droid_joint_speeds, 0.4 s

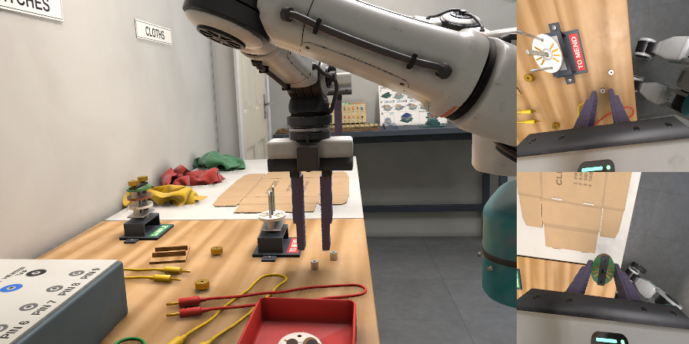R joints 121 36 -112 77 -65 93 -77, 528 -243 152, 0 0 -100, -91 -40 0, 49. L joints 118 29 -112 114 -70 74 10, 382 96 48, 0 0 -100, -93 -38 0, 28. Torso joints 253. Base. Camera 15 770 294, 56 -81 -17, -83 -56 -6

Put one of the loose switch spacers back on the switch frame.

[0.00, 0.00, 0.00, 0.00, 0.00, 0.00, 0.00, 0.65, -0.09, -0.02, -0.06, 0.02, -0.12, -0.09, 0.04, 0.78, 0.000, 0.000, 0.000, 0.000]
